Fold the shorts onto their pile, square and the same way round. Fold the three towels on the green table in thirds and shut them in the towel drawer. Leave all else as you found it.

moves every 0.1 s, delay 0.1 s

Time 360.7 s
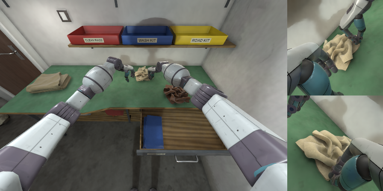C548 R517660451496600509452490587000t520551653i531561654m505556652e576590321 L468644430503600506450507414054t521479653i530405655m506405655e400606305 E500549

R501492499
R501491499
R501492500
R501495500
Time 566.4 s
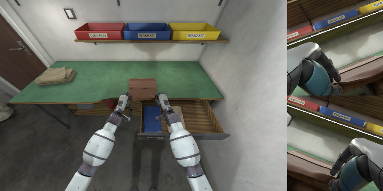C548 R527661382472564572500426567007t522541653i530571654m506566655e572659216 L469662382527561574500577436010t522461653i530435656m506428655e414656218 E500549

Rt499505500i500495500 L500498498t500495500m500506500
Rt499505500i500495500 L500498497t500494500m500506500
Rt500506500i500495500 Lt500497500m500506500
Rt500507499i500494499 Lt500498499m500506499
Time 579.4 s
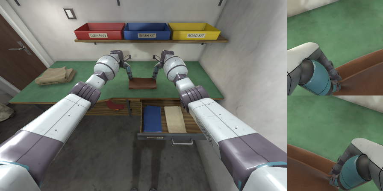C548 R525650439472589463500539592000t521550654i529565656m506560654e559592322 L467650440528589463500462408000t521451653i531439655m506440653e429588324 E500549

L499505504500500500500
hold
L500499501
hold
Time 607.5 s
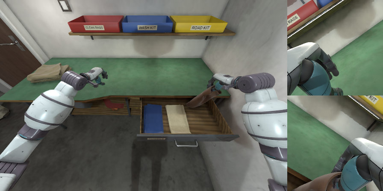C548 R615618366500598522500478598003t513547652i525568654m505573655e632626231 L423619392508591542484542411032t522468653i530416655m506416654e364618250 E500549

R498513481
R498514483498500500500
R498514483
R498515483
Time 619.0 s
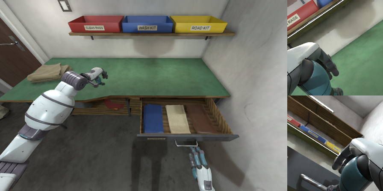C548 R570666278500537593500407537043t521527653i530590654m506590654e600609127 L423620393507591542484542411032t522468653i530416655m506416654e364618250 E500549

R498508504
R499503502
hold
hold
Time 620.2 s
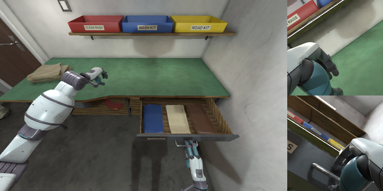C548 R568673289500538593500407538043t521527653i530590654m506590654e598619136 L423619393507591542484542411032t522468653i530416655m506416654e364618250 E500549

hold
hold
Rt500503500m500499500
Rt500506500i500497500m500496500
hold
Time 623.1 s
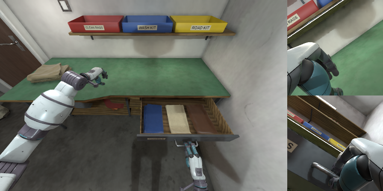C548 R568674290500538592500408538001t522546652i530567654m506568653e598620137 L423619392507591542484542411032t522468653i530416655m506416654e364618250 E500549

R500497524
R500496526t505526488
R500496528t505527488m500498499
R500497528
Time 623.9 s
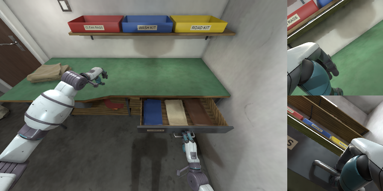C548 R568674310500537593500407537000t520550651i527563652m507562650e595632150 L423619392507591542484542411032t522468653i530416655m506416654e364618250 E500549

R500497527
R500497527
R500498526
R500498526
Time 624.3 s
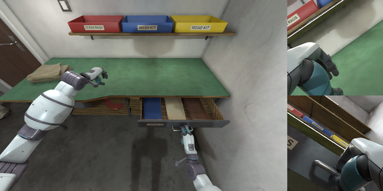C548 R568674321500537593500407537000t520550651i527563652m507562650e594638158 L423619392507591542484542411032t522468653i530416655m506416654e364618250 E500549

R500498527
R500498527
R500498527
R500498526
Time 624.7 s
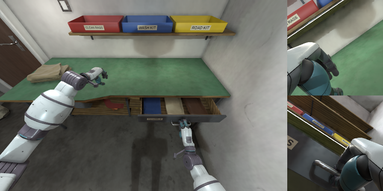C548 R568674332500537593500407537000t520550651i527563652m507562650e592643167 L423619392507591542484542411032t522468653i530416655m506416654e364618250 E500549

R500498526500500500500
R500499526
R500499527
R499499527
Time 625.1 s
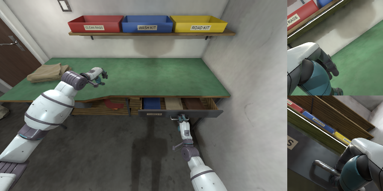C548 R569674343500536593500407536000t520550651i527563652m507562650e591647176 L423619392507591542484542411032t522468653i530416655m506416654e364618250 E500549

R499499527i502485493
R500499526
R500499526
R500499524
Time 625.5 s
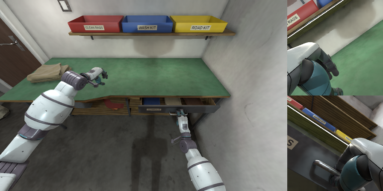C548 R569674354500537593500407537000t520550651i527563652m507562650e590650186 L423619392507591542484542411032t522468653i530416655m506416654e364618250 E500549

R499499521
R499499515
R500499511
hold
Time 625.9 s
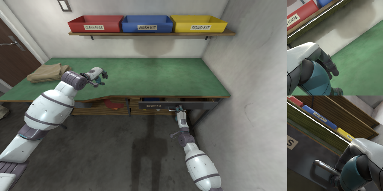C548 R569674363500537593500407537000t519550651i527563652m507562650e589652194 L423619392507591542484542411032t522468653i530416655m506416654e364618250 E500549

R500499502
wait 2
R499499501
R499499503
R500499505
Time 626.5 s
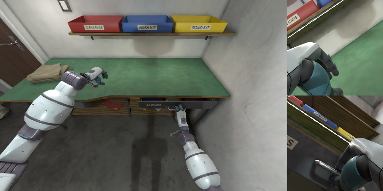C548 R569674364500537593500407537000t519550651i527563652m507562650e589652195 L423619392507591542484542411032t522468653i530416655m506416654e364618250 E500549

R500499505
R500499505
R500499504
R500499504
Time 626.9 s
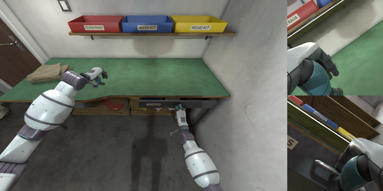C548 R569674366500537593500407537000t519550651i527563652m507562650e589652197 L423619392507591542484542411032t522468653i530416655m506416654e364618250 E500549

R499499505
R499499505
R500499505
R500499504
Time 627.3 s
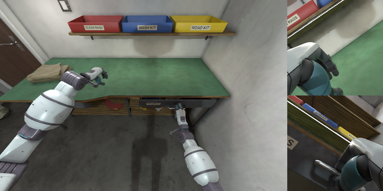C548 R568674368500537593500407537000t519550651i527563652m507562650e588653199 L423619392507591542484542411032t522468653i530416655m506416654e364618250 E500549

R500499505
R500499505
R500499505
R500499504
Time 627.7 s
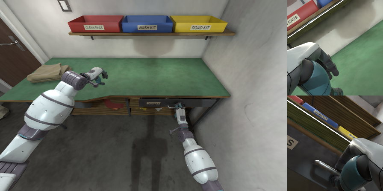C548 R569674369500537593500407537000t519550651i527563652m507562650e588653200 L423619392507591542484542411032t522468653i530416655m506416654e364618250 E500549

R500499504
R500499505
R500499505
R500499505
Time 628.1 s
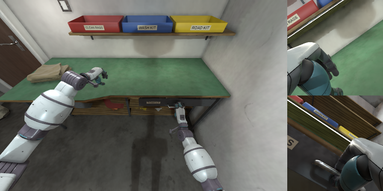C548 R569674371500537593500407537000t519550651i527563652m507562650e588653202 L423619393507591542484542411032t522468653i530416655m506416654e364618250 E500549

R499499504
R500499505
R500499505
R500499505
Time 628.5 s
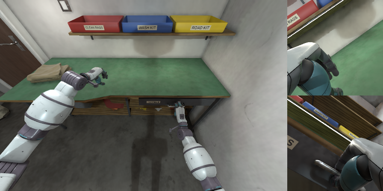C548 R569674373500537593500407537000t519550651i527563652m507562650e588653204 L423619392507591542484542411032t522468653i530416655m506416654e364618250 E500549

R499499504
R499499504
R500499504
R500499505
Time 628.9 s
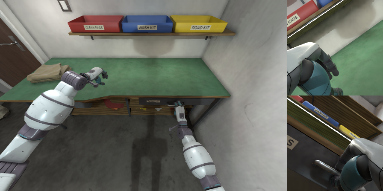C548 R569674374500537593500407537000t519550651i527563652m507562650e588653205 L423619392507591542484542411032t522468653i530416655m506416654e364618250 E500549

R500499505
R499499504
hold
hold
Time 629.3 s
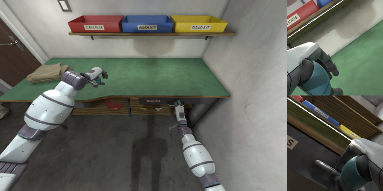C548 R569674376500537593500407537000t519550651i527563652m507562650e588653207 L423619392507591542484542411032t522468653i530416655m506416654e364618250 E500549

hold
R500499501
R500499502
R500499503
R499500504
R499500504
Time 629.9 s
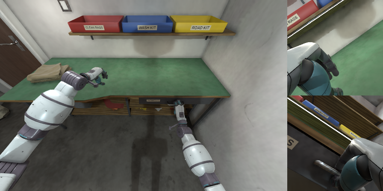C548 R569674377500537593500407537000t519550651i527563652m507562650e588653208 L423619392507591542484542411032t522468653i530416655m506416654e364618250 E500549

R500500500500500500500m500498500
hold
hold
Rm500497499
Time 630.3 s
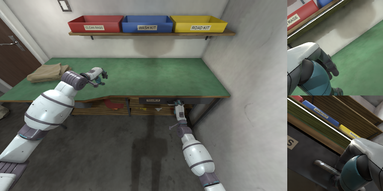C548 R569674377500536593500407536000t519550651i527563652m507562651e588653208 L423619392507591542484542411032t522468653i530416655m506416654e364618250 E500549

Ri502484493
hold
Rt506527489
R500499500t505517494i503491496m500504501
Rt503496500i503508501m499514503
R499499499t502479502i503524503m499520503
R499499498t502475502i501519502m499523503
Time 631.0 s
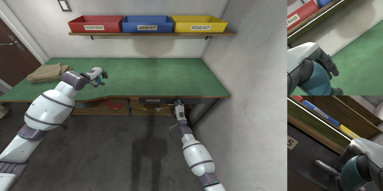C548 R569674377500536593500407536000t520550651i528564652m506566652e588653208 L423619392507591542484542411032t522468653i530416655m506416654e364618250 E500549

Ri502521503m500521503
R500500500t500491500i502522502m500518502
R500500501t500498500i502521501m500517502
R500499501i501520501m500515502
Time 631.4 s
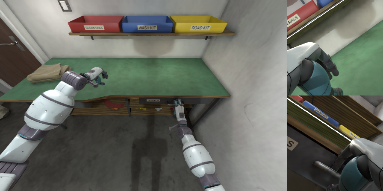C548 R569674376500537593500407537036t522526653i530580653m506584653e588653207 L423619393508591542484542411032t522468653i530416655m506416654e364618250 E500549

Ri501517501
R500499502i500515502m500509503
R500499502
R500499502i500512502m500506503
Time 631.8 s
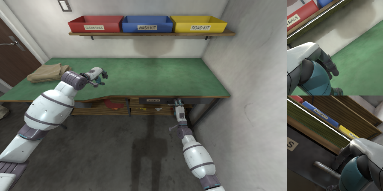C548 R569674375500536593500407536045t522526653i531591653m506593653e588653206 L423619393508591542484542411032t522468653i530416655m506416654e364618250 E500549

R500499502i500510502m500504502
Rm499503502
Ri499508502m499502501
Ri499507501m499501501
Ri499507501m500500501
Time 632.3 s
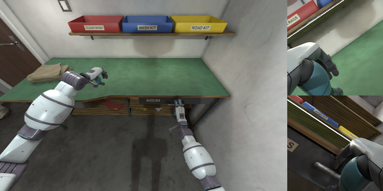C548 R568674374499536593500407536047t522526653i530592655m505594655e588653205 L423619393507591542484542411032t522468653i530416655m506416654e364618250 E500549

R501501503499501500500i500507501m500499501
R501501503i500507501m500499500
Ri500506501m500498500
R501501503t500498500i500508501m500501500 Lt500502500i500498500m500498500
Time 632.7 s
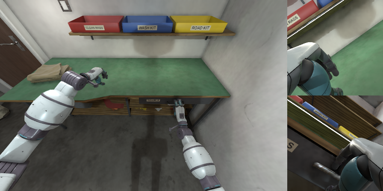C548 R569673374500536593500407536045t522526653i530591655m505592656e588653205 L423619393508591542484542411032t522468653i530416655m506416654e364618250 E500549

R501499497t500495500i500512500m500504499 L500500498t500505500i500495500m500495500
R501497490t500491500i499517500m500507499 L500499494t500508500i500491500m500491500
R500493481t500489500i499519499m500509499 L500498489t500510500i500489500m500490500
R499490474t500488500i500509499m500510500 L500498483t500511500i500489500m500489500
R500488472498500500500t500489500i501502499m500510500 L500498478501499500500t500512500i500489500m500489500
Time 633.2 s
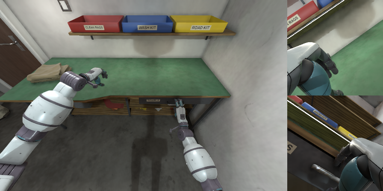C548 R569672370500537593500407537064t522518653i529607655m505599655e587653200 L423619390507591542484542411048t521476653i530408655m506408654e363618248 E500549

R502487475496500500500i501498500 L501497475503499500500t500512500i500489500m500489500
R503486477494500500500i500498500 L501497471504498499500t500512500i500489500m500489500
R504485479493500500500 L500498468505498499500t500512500i500489500m500489500
R504483479493500500500 L500499467505498500500t500510500i500491500m500490500
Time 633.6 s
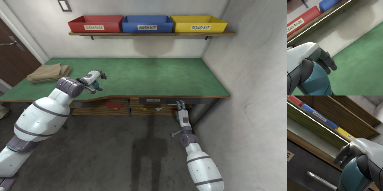C548 R569667359500542591500409542080t522508653i530609654m505608655e585652187 L423618380507589545486546412076t521490653i530394655m506394654e360620238 E500549

R504482479493500500500 L500499468505498500500
R505481479492500500500 L500499470505498499500
R504479479491500500500 L500500471505498499500
R504480481492501500500 L501501474504499500500
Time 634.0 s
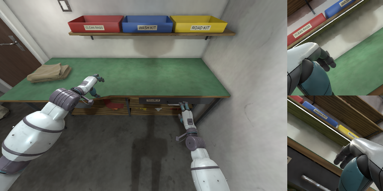C548 R571660350500552585500415552081t522508653i530609654m505608655e578651176 L423617366507585552489553416095t521500653i530385655m506384654e360623222 E500549

R503482483493501500500 L501501477504499500500
R502485488495500500500 L500500483503499500500
R502489491496500500500 L500501488502499500500
L500500494
